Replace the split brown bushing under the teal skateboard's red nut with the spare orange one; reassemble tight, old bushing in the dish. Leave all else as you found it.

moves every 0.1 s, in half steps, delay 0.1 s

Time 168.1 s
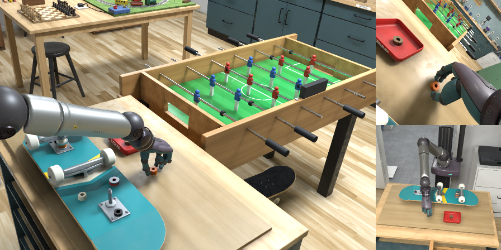C532 R485688489500600500562500579034t515522625i524571626m506572625r490541566l478539559e419596406

hold
hold
Rt500506500i500494500m500495500
hold
Rt500506500i499494500m500495500
Rt500505500i499494500m500495500
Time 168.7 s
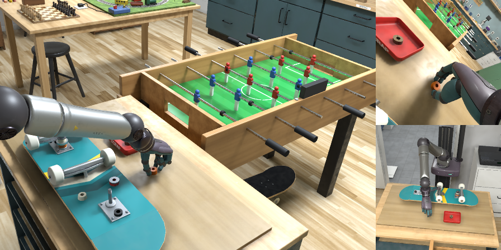C532 R486688489500600500562500579023t515528625i524565626m506567625r490541566l478539559e419596406

Rt500505500i500494500m500495500
Rt501500500i500499500m500495500
Ri500500499m500494499
Rt501504499i499496499m500499499
Rt500512497i499492498m500498498r500500499l500500499
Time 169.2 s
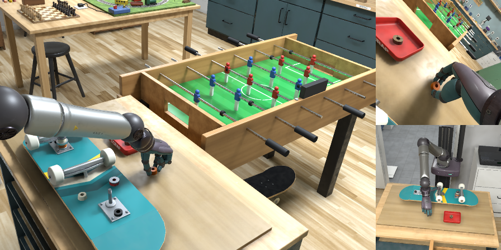C532 R486688489500600500562500579019t515528625i524563626m506560626r490541566l478539559e419596406

Rt500517495i499491498m500496498r500500497l501500497
R498494498
R498484498t502515496m500495498r500500497l501501497
R497466495i498491497m500494497r500500497
R495446493t503515496i498490497r500500497l500501498
